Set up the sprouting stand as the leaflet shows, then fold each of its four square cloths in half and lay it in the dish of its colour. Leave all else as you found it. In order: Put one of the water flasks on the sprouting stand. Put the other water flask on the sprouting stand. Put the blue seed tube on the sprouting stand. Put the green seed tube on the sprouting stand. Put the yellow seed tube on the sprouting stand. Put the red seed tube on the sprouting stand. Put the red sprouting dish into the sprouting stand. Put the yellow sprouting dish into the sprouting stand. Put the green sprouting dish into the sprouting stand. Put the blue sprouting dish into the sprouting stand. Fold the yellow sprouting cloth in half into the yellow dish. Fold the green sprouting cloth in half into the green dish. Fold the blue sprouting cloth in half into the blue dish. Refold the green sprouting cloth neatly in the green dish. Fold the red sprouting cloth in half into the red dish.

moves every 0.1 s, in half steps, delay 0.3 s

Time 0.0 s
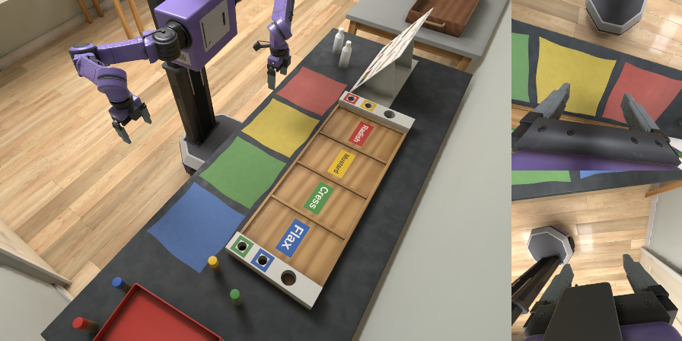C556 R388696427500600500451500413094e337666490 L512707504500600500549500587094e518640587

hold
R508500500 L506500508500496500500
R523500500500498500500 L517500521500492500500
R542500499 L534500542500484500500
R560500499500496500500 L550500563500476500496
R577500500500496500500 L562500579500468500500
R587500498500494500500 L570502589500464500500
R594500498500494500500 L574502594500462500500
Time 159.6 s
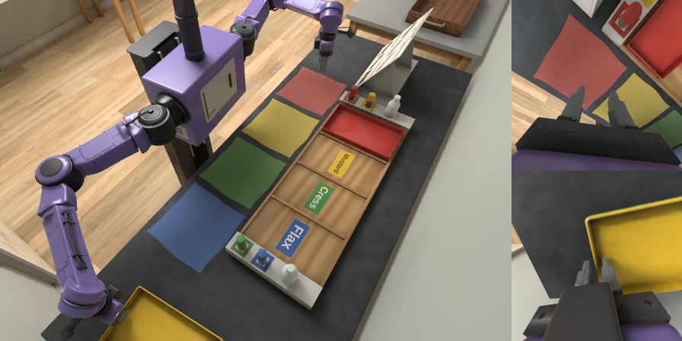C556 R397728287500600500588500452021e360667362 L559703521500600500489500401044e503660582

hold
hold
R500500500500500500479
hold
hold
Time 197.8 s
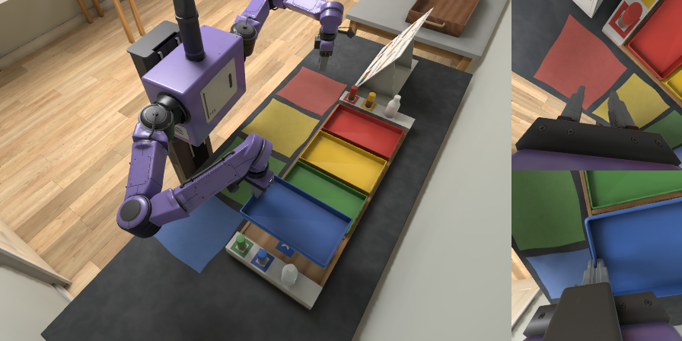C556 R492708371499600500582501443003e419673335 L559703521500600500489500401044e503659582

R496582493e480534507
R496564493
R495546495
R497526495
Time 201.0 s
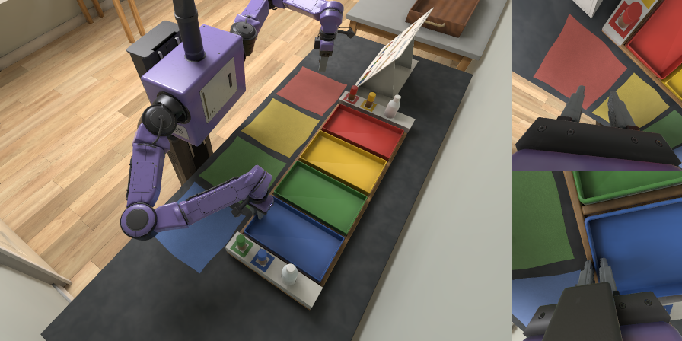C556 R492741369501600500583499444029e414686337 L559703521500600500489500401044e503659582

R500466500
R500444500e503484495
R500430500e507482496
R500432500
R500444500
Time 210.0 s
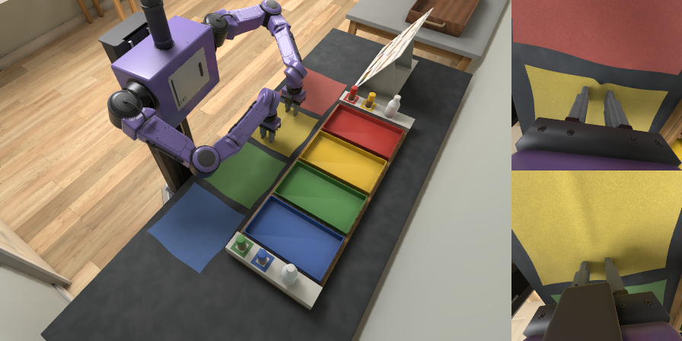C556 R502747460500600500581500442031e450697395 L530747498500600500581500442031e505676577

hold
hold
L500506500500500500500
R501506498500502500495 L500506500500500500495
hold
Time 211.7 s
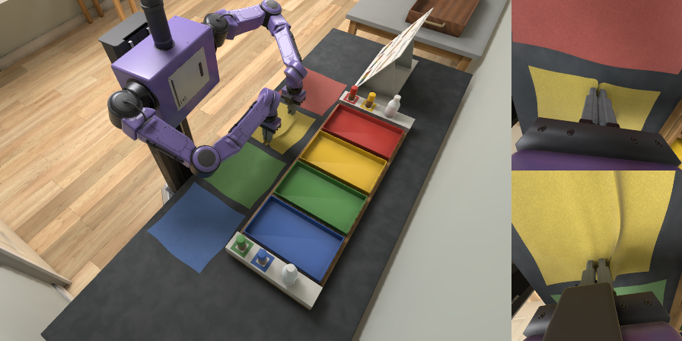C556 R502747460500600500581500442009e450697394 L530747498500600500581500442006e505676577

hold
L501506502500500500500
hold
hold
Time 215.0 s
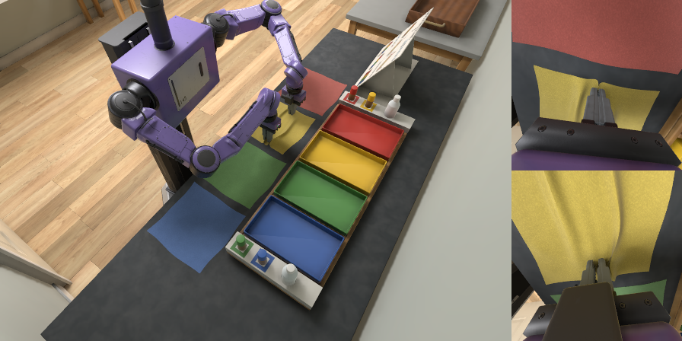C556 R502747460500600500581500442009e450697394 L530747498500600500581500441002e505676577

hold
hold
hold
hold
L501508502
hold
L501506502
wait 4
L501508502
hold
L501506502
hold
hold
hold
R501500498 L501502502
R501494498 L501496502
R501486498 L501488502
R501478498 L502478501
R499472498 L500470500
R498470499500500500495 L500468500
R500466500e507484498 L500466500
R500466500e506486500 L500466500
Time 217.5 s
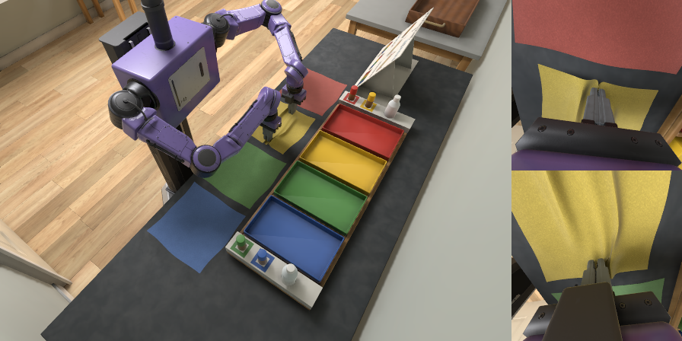C556 R502745460500600500581500442006e450695394 L530746498500600500581500441002e505675577

R500466500 L500466500
R500466500 L500466500
R500466500 L500466500
R498466499 L498466499
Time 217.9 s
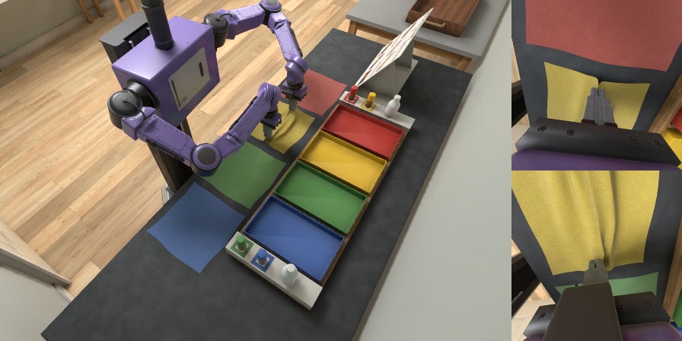C556 R502740460500600500581500441002e451693393 L530740498500600500581500442002e505674577

R500468500 L498470499
R500472500e504486499 L500474500
R500480500 L500480500
R500486500 L500484500
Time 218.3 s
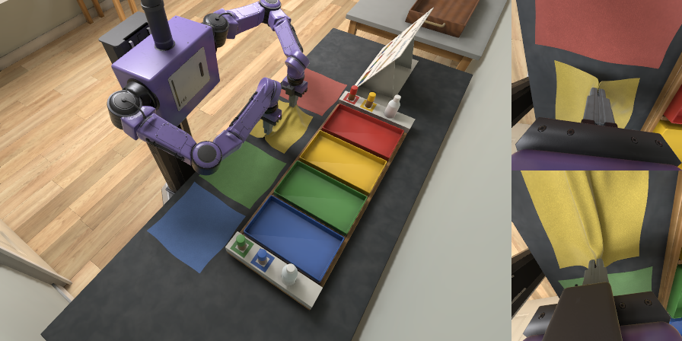C556 R502735460500600500581500442002e452689393 L530735498500600500581500442002e504672578

hold
L500496500
hold
hold
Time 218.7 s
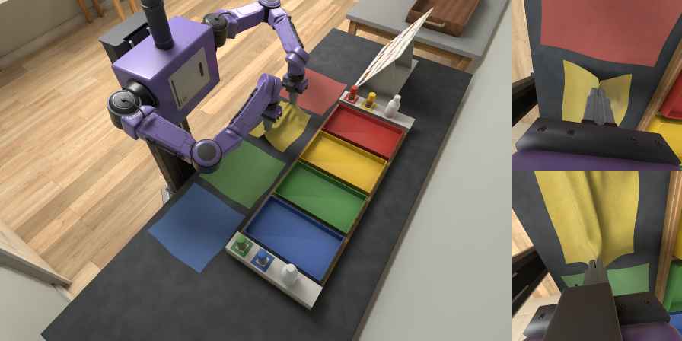C556 R502731460500600500581500442002e453687392 L530731498500600500581500442002e504671578

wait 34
R500494500 L500492500
R500486500 L500486500
R498476499498498499500 L500476500
R498470499 L500470500
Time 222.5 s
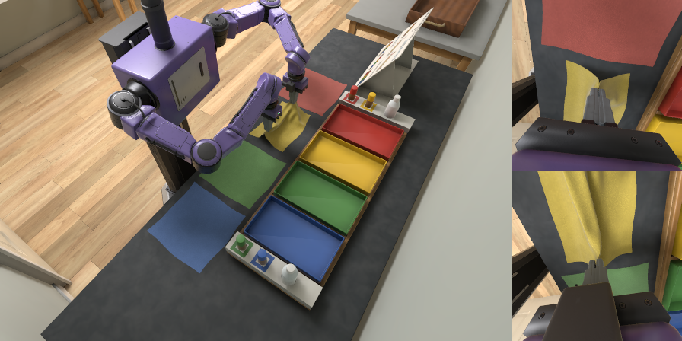C556 R502730460500600500581500442002e453687392 L530731498500600500581500442002e504671578

R499464498 L500464500
R500460500500500500500e505476497 L499460502500498500500
R501458498e505476497 L499458502
R500458500e504478499 L500456500
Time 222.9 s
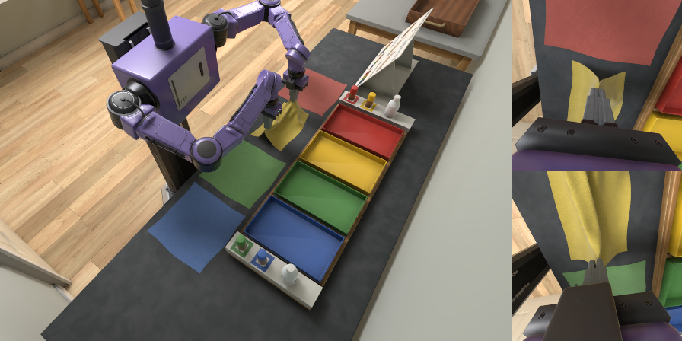C556 R502727460500600500582500442002e454684392 L530727498500600500581500442002e504671578

R498458499 L500458500
R498456499 L500456500
R498456499 L500458500
R501458498 L500458500
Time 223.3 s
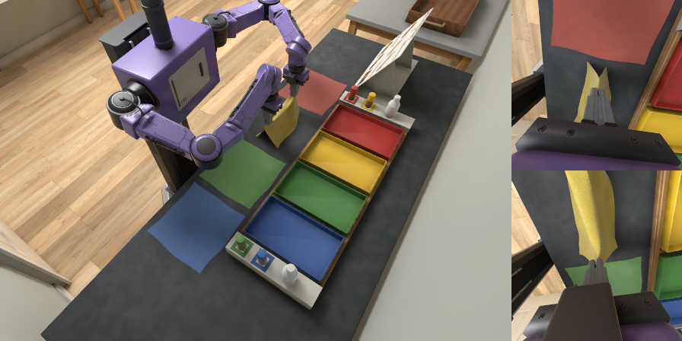C556 R502720460500600500582500442002e455680392 L530720499500600500582500442002e504669579

R501462498 L500462500
R501466498e502482501 L500466500
R498472499e502486501 L500474500
R498480499 L500480500
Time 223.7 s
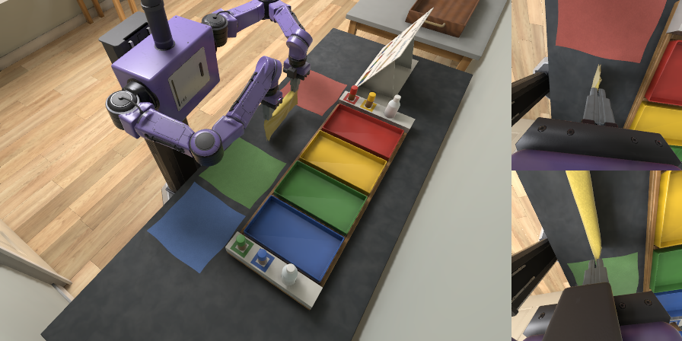C556 R502713459500600500582500442002e455675391 L530713499500600500582500442002e505667578

hold
hold
hold
R500500500
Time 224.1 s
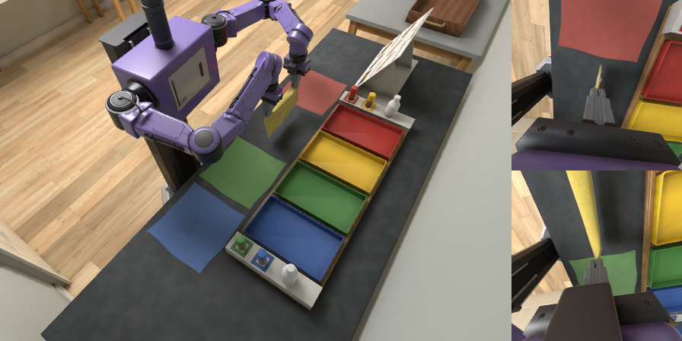C556 R502709459500600500582500442002e456672391 L530709499500600500582500442002e505666578

hold
hold
hold
hold
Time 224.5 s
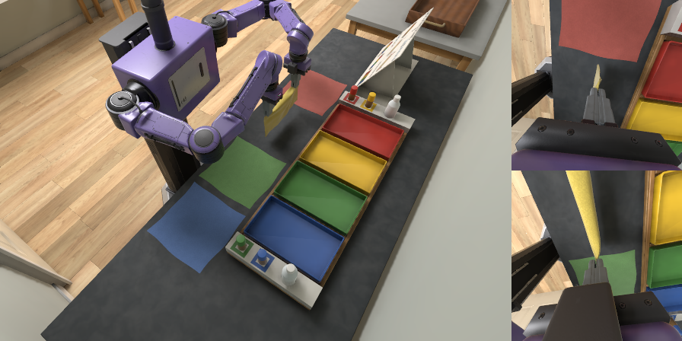C556 R502709459500600500582500442002e456671391 L530709499500600500582500442002e505666578

hold
hold
hold
hold
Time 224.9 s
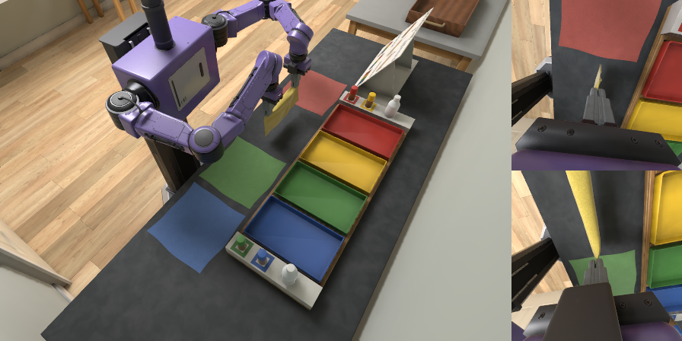C556 R502709459500600500582500442002e456671391 L530709499500600500582500442002e505666578

hold
hold
hold
hold
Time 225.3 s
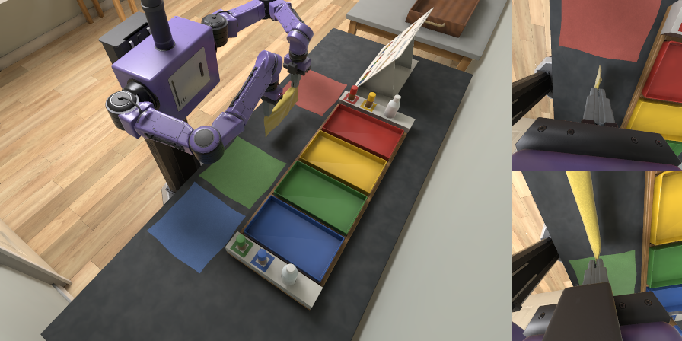C556 R502709459500600500582500442002e456671391 L530709499500600500582500442002e505666578

hold
hold
hold
hold
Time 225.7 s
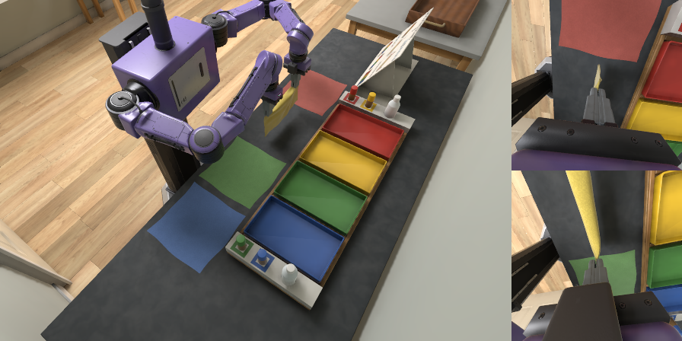C556 R502709459500600500582500442002e456671391 L530709499500600500582500442002e505666578

hold
R498496501502506501500 L505496497500506500500
R497492503501512502500 L510490492500514500500
R495486505503522503500 L519484484501522502500
R492480508503528505500 L527480478503528503500
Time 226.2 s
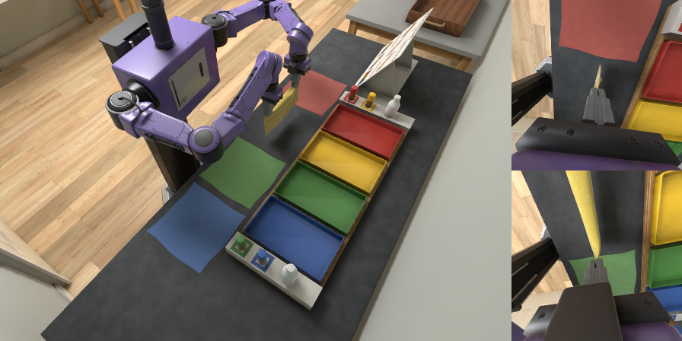C556 R502709459500600500582500442002e456671391 L530709499500600500582500442002e505666578

R491476510505532505500 L532476473503532505500
R491474512505536505500e502474501 L533476469503536503500
R490476514505538503500 L533476467503538503500e534494451
R492480514505538503500 L532480465505538503500e533494447
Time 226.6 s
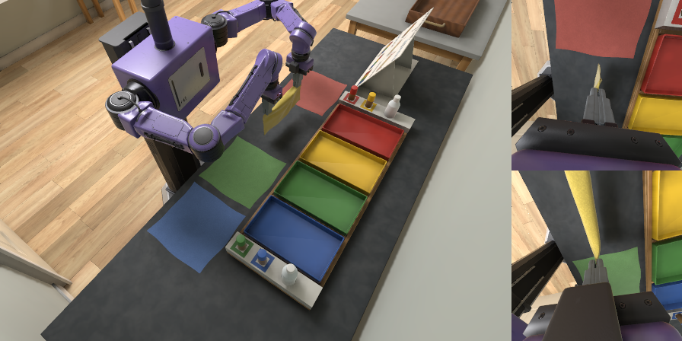C556 R501707460499600501576501435002e456669391 L532707497499600501576501434002e507666575

R492484516505538503500 L531486463505538503500e530494448
R495488517505538503500 L531488463505538503500
R495490517507538504500 L529490462506538502500
R497492518507538504500 L527490462506538502500
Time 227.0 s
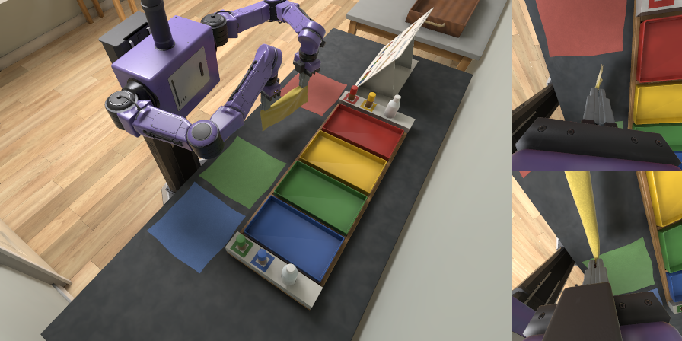C556 R500703462497600504561505421002e456664391 L538703492497600504561505421002e513665568

R499492518507538504500 L525492461506538502500
R501494521506538502500e501490504 L523494459506538502500
R505494522506540502500e501490504 L523494459506540502500
R505496522506540502500e501492504 L521494458506540500500
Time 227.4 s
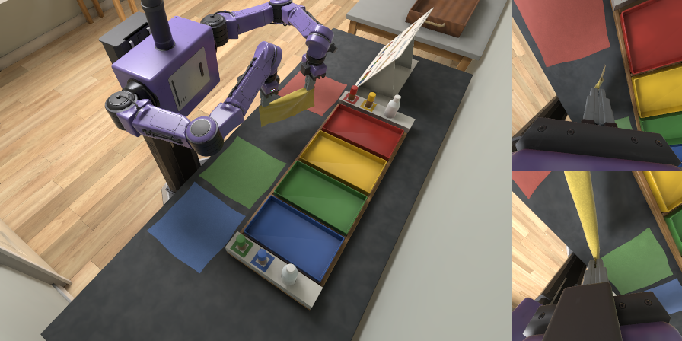C556 R499701465496600508542509410002e456661391 L543701486496600508542509410002e517662559

R506496522506538502500e501492504 L519496460506540500500
R506498522508538500500e503496505 L517496459506538500500
R508498523508538500500e503498505 L515498458506538500500
R511498522506538500500 L513498458506538500500
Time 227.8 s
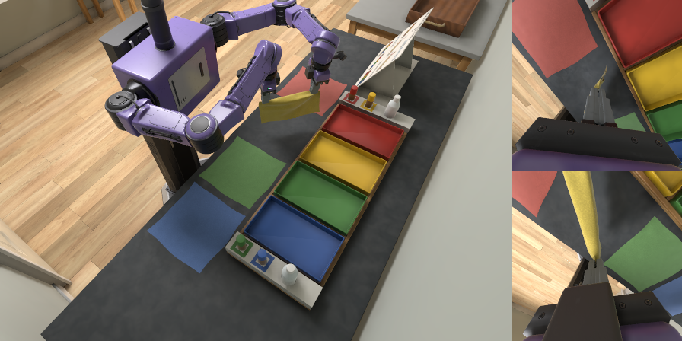C556 R499700469497599512522512403002e456659392 L547700479497599512521512403002e520659551

R513498522506538500500 L511500457504538499500
R515498523506538500500 L509500457504538499500
R517498523507540498500 L507498458504538499500
R519498522507540498500e502492509 L507498458507538498500
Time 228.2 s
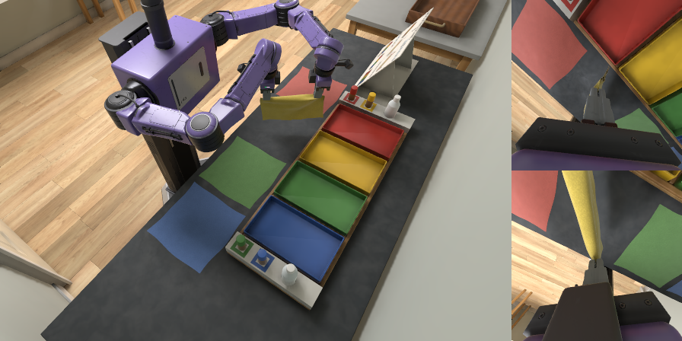C556 R501700472500599516500516401002e456659393 L549700472500599516500516401002e522656542

R522498520507538498500e503496511 L504498460507538498500
R522498520507538498500e505496514 L503498459507540498500
R523498521507538498500e505494514 L503498459505540497500
R523498521507538498500e505492514 L500498461505538497500
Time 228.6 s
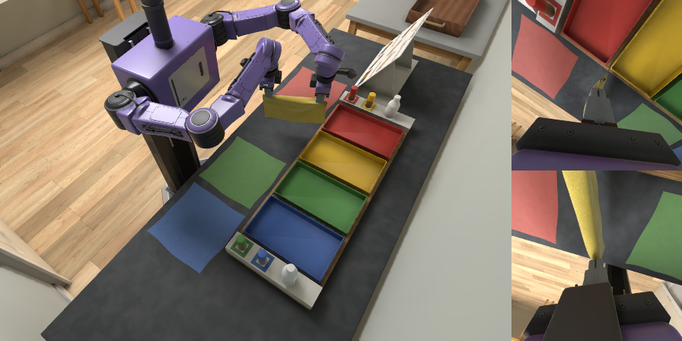C556 R503700476504598519479519404001e457656395 L551700466504598519479519404002e522653535

R524498519507534498500e503494511 L499498465505534497500
R521498516505530497500e503494511 L498498470505530497500
R518500511505524497500 L498498477502524499500
R513500507502518499500 L498498483502518499500
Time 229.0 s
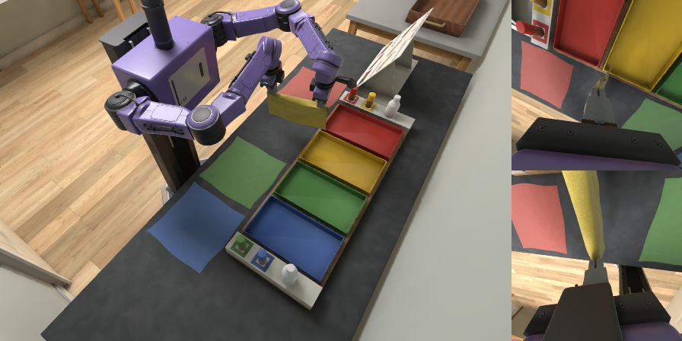C556 R507700479509597521459523412001e458655397 L551700459509597521459523412002e522652528

R507500504
hold
R500498500501502498500
hold
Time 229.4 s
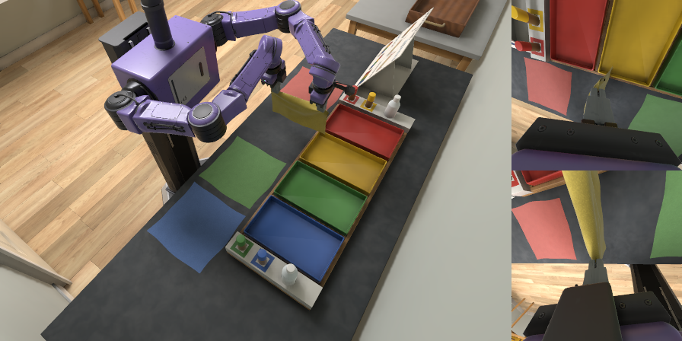C556 R510700481514597522447526419001e458655399 L551699455513597521447525419002e522650524

R500500500
hold
B502500500
B510500500
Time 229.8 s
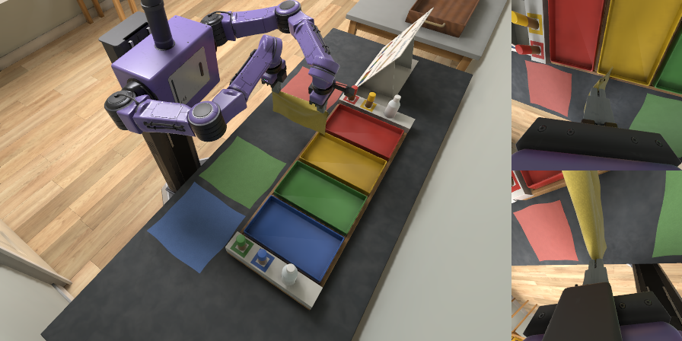C556 R511699482515597522445526420001e458654399 L551699454514597521445526420002e522650524

B524500500
B539500500
B551500500
B560500500
